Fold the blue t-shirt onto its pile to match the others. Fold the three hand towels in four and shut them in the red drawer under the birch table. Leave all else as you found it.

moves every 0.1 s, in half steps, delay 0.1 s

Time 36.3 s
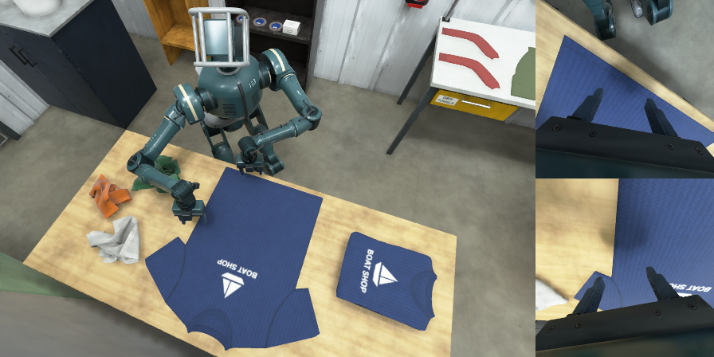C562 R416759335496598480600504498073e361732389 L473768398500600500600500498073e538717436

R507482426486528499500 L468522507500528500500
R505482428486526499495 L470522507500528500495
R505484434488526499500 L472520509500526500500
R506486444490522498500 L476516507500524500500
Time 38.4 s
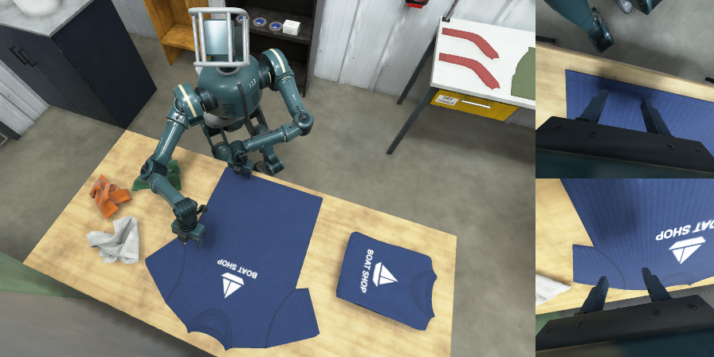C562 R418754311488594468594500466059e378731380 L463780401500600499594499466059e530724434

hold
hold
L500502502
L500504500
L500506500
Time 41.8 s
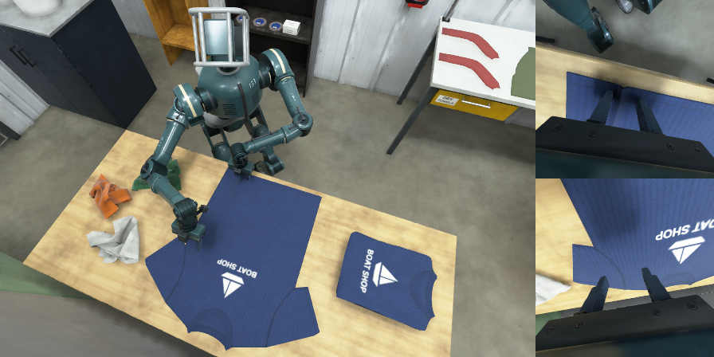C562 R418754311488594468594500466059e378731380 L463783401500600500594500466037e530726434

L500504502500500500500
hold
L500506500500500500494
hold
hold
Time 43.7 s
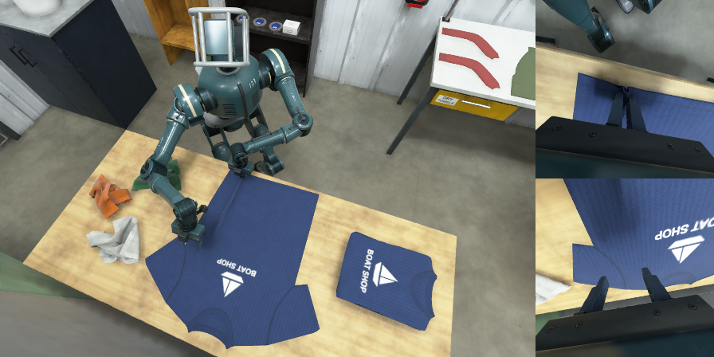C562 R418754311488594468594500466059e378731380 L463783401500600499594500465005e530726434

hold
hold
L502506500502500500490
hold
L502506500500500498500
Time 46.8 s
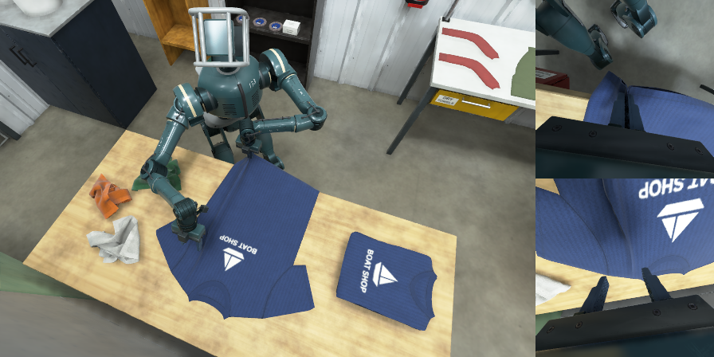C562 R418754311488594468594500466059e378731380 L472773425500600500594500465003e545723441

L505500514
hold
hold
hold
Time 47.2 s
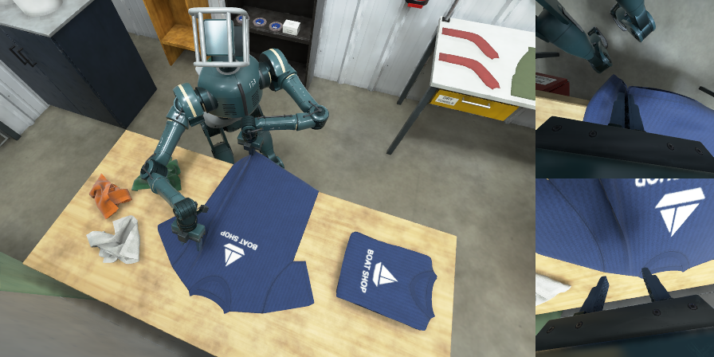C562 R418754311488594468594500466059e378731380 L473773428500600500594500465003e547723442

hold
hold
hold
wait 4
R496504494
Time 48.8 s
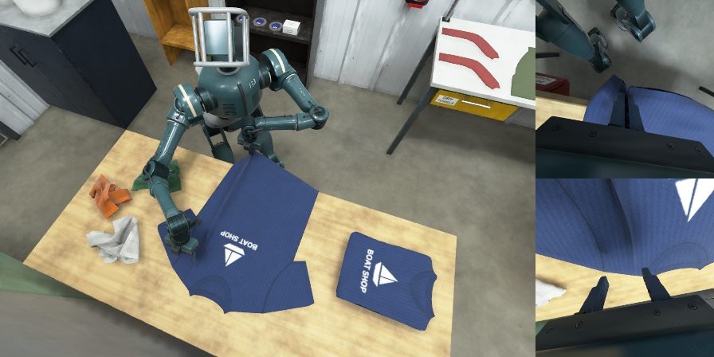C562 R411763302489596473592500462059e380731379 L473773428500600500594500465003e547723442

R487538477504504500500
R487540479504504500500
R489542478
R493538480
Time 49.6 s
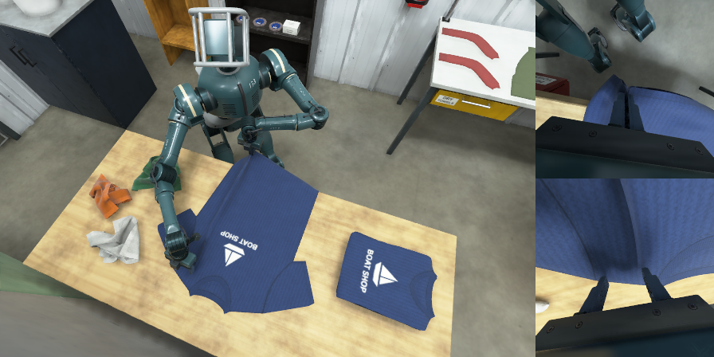C562 R407778294489597477591500459059e387733377 L473773428500600500594500465003e547723442

hold
hold
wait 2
R500504500
R500506500
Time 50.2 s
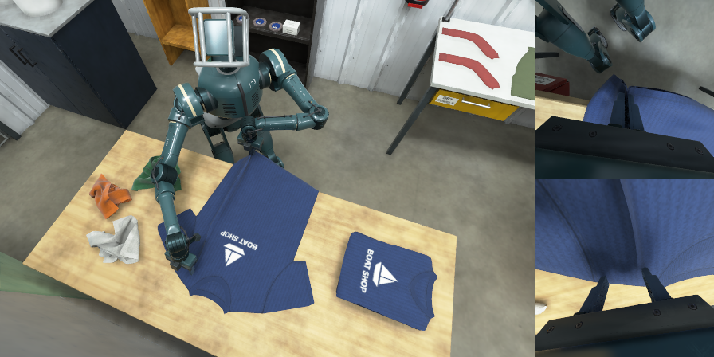C562 R407779294489597476591500459059e388733377 L473773428500600500594500465003e547723442

R500508500
R500508500
R500508502
R500508502
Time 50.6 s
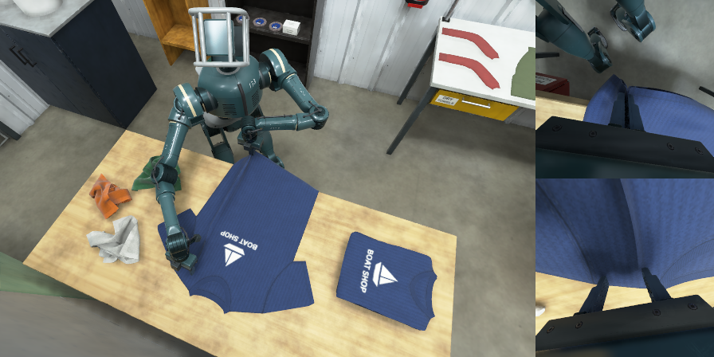C562 R407781294489597476591500459059e388734377 L473773428500600500594500465003e547723442

R500506500
R500506500
R500508500
R500508500
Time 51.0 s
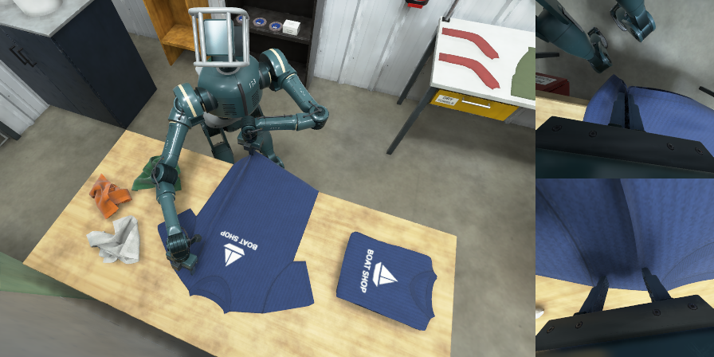C562 R407782294489597476591500459059e388734377 L473773428500600500594500465003e547723442

R500510500
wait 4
R500508500
hold
hold
hold
R500508500500500500494
hold
R498508500
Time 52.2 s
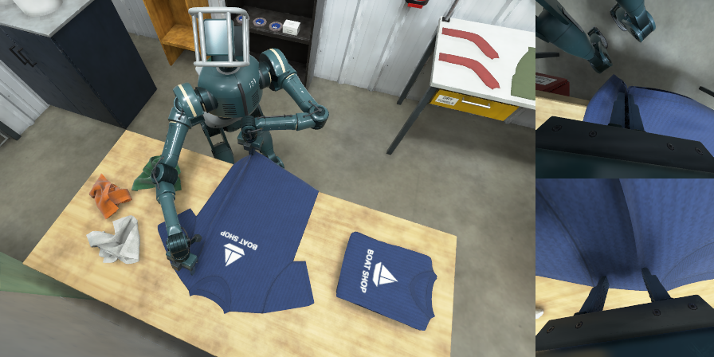C562 R407782294490596476591500459054e388735377 L473773428500600500594500465003e547723442

hold
R498508500502500500493
hold
hold
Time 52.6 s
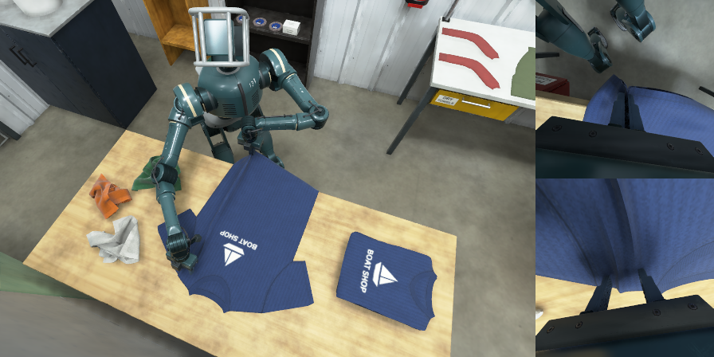C562 R407782294490597476591499459047e388734377 L473773428500600500594500465003e547723442

hold
R498510500500500502494
hold
hold
R498508500502500500500
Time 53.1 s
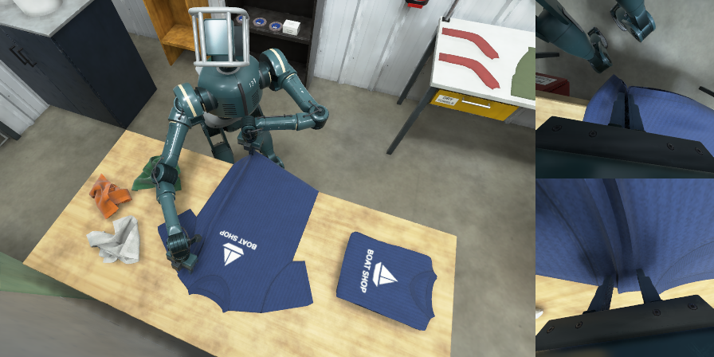C562 R407782294489596476591500459041e388734377 L473773428500600500594500465003e547723442

R498508500502500500494
hold
R498510502
hold
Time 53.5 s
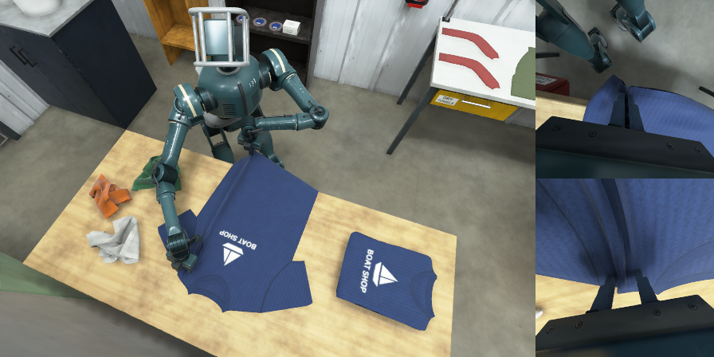C562 R407782294490597476591500459036e388734377 L473773428500600500594500465003e547723442

R498508500500500500493
hold
R498510500
hold
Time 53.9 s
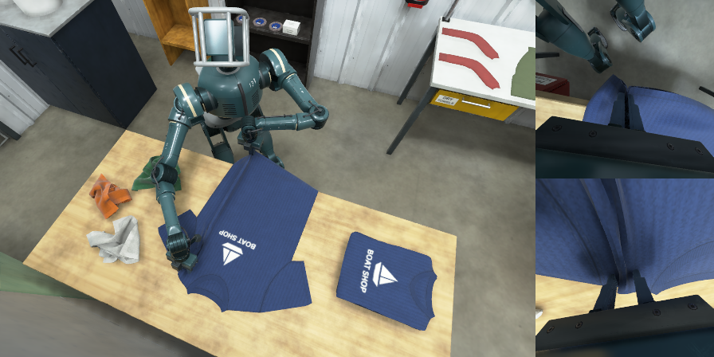C562 R407782294490596476591499459029e388735377 L473773428500600500594500465003e547723442

R498508500502500502494
hold
hold
R498510500
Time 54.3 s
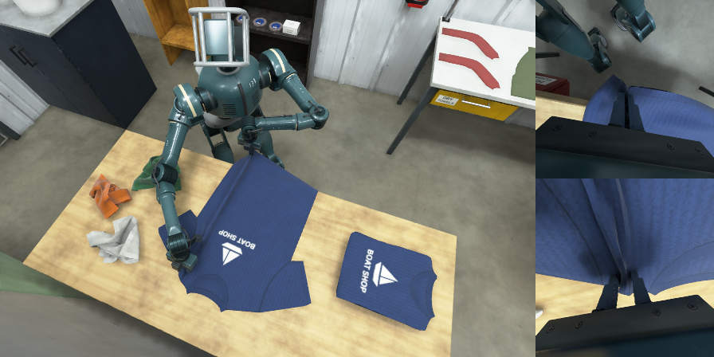C562 R407782294489597476591500459024e388734377 L473773428500600500594500465003e547723442

R498510500500500500493
hold
hold
hold
R498508502502502500492
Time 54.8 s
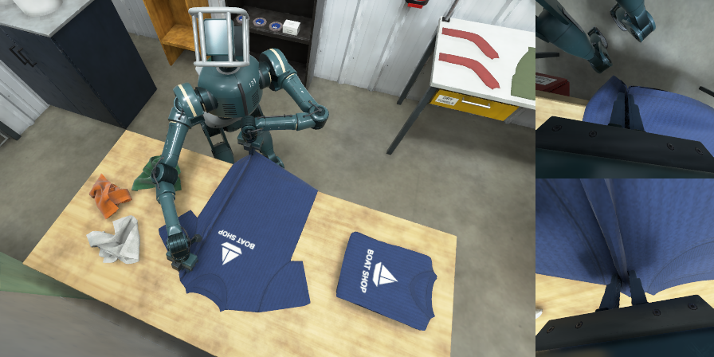C562 R407782294490596476591499459017e388734377 L473773428500600500594500465003e547723442

R498508502502502500492
R498510500
R498508500500500502495
hold
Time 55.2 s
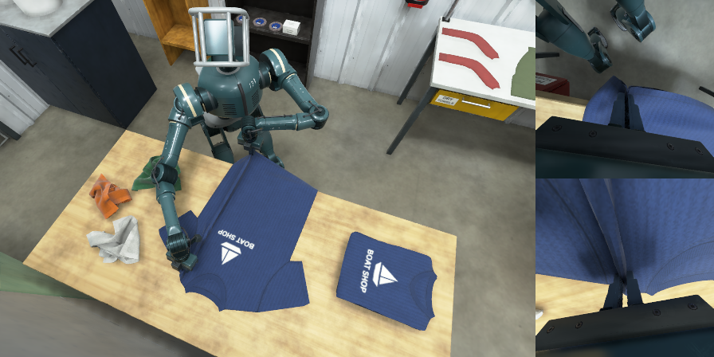C562 R407782294490597476591499459009e388734377 L473773428500600500594500465003e547723442

hold
R496510500502500500500
hold
hold
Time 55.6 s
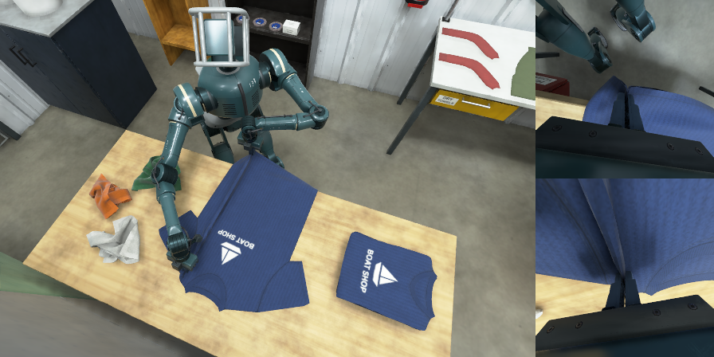C562 R408782294490596476591499459005e388734377 L473773428500600500594500465003e547723442

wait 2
R496508502
hold
R496510500
hold
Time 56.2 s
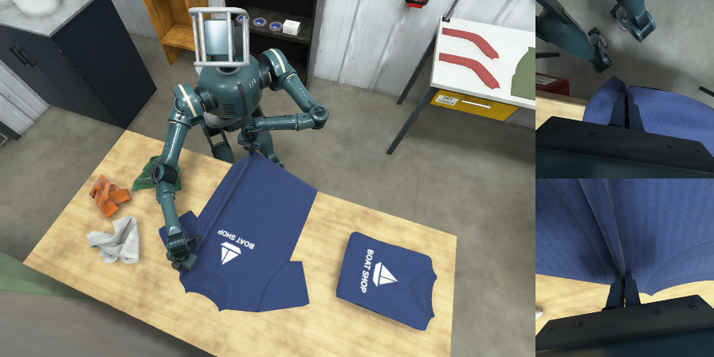C562 R408782294490597476591499459005e388734377 L473773428500600500594500465003e547723442

hold
R496500500 L500496498
R496490502502502502500 L500488500500502500500
R498472500 L502480502500504500500
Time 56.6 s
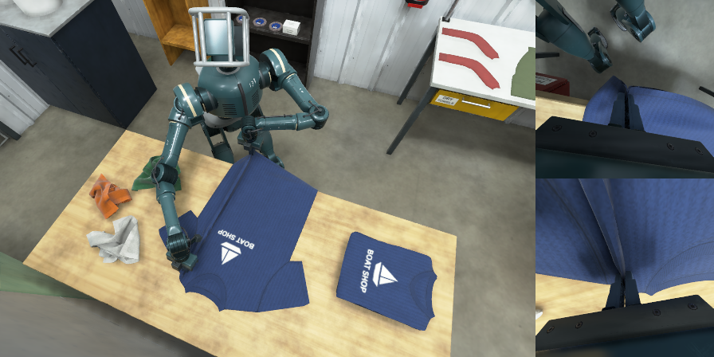C562 R407782294490597476591500459005e388734377 L473773428500600500594500465003e547723442

R502454500502504500500 L504474504500506500500
R502444502 L508470504500508500500
R502442504502504500500 L512468501500508498500
R502442506502504500500 L514464501502508498500
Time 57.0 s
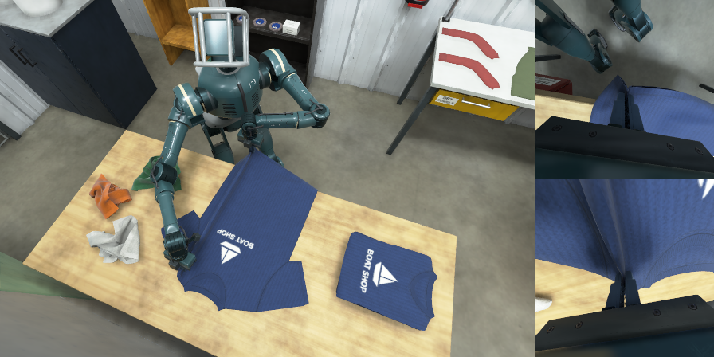C562 R408774294489597478590500457005e388731376 L474768429500600500592500461003e548720442

R504444506502504500500 L516464503502510500500
R506448506502504498500 L516466503500510500500e512474507
R506452506502506498500 L518466503498508498500
R508458508502506496500 L522466503498508496500
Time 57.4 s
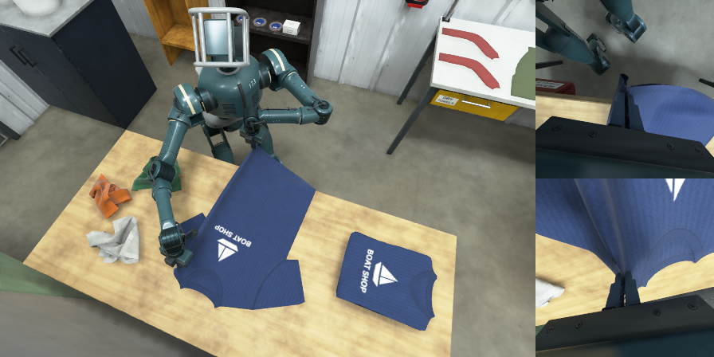C562 R408762295489597480589500455005e389726375 L477760429500600500590500455003e550716443

R510460508500508494500 L528466501498508496500e519460515
R510462510500508492500 L532468501498508494500e523450519
R513462513500508492500 L538466500498508494500e523456523
R515464515500506492500 L542468500498508494500e529472527
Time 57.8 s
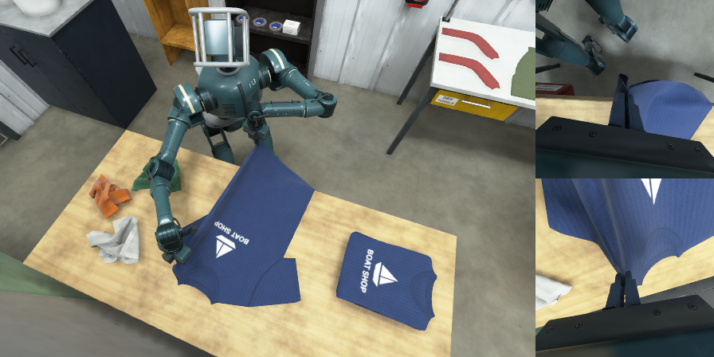C562 R410753297492598481587497450005e389722374 L483753429503600498587496450003e554708446

R517466517500506494500 L546468498496506494500e534462535
R517468519500508494500 L550468498496506494500e532454541
R519468519500508492500 L552466498496508494500e534466543
R519470521500508492500 L554468500498508494500e532480541
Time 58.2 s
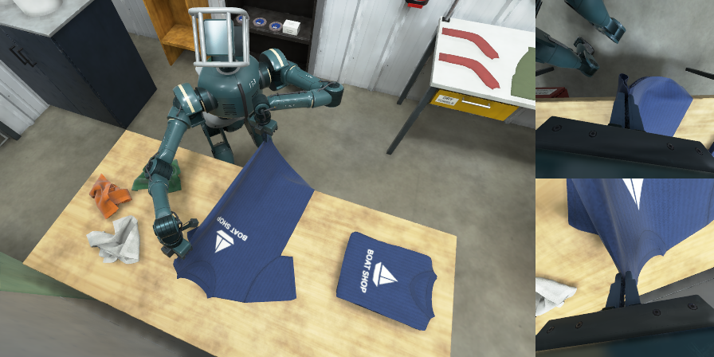C562 R414746301496598481584493446005e388721375 L493746429507600495584491446003e560699453

R519470523500508492500 L556468498498508494500e532472547
R519472523500508492500e488492503 L558468497498508494500e530466553
R519472525500506492500e484486503 L558466497496508494500e528476551
R519470527500506492500e482482505 L560466497496508494500e528490549
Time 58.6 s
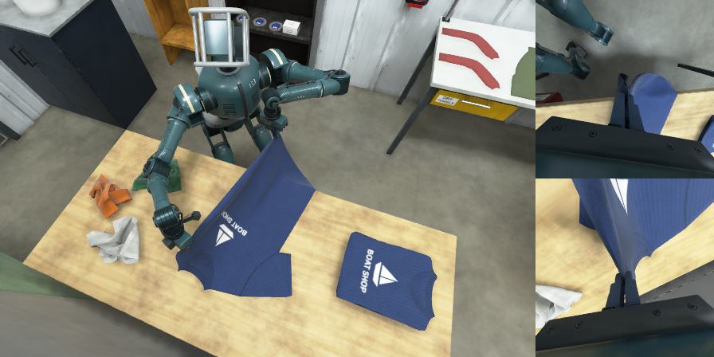C562 R418739305500598480580488441005e386720375 L504739429510599492580487441003e567694463

R519470527500508492500e482482505 L560468497496508494500e524482553
R517470527500508492500e482482505 L558468497498506494500e520472555
R517470529500508492500e482482505 L556468500496506494500e518480551
R515470531500508492500e480480505 L554468500496508494500
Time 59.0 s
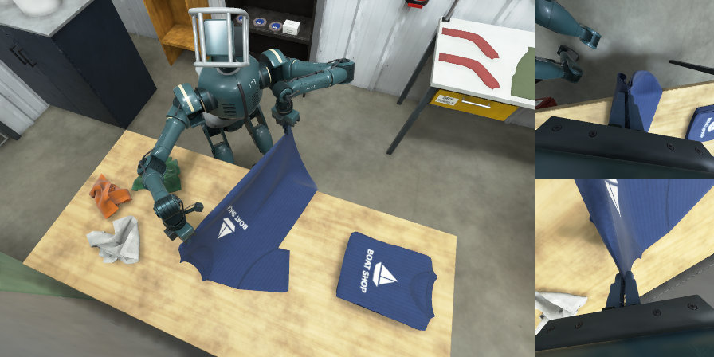C562 R422733311504598479576483437005e382717376 L517732428513598489576483438003e572690474

R515472531500506494500e482480505 L552468498496508494500
R515468531498508492500e480480507 L552466500496508494500e512490544
R515468531498508490500e478480509 L550468500494510492500e510482550
R513468533496510490500e476480511 L550468500492512492500e508488548
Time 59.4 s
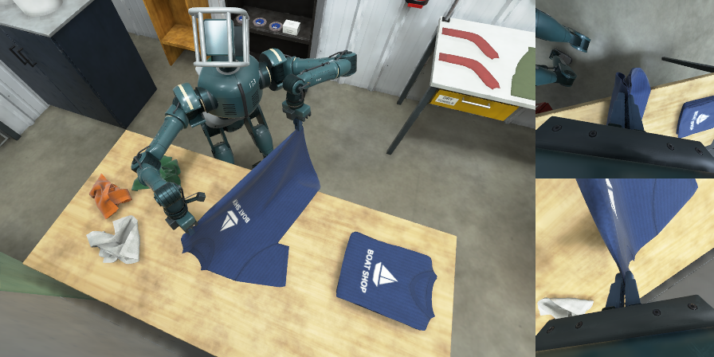C562 R425726318508597478572479434005e378712377 L528725428516598485572478434003e575688484

R514468535496510490500e476482511 L548468500492510494500
R516468537496510490500e475480513 L550468500494510494500
R516468539496508492500 L550468500494510492500
R516466541496508492500 L550466500492510492500
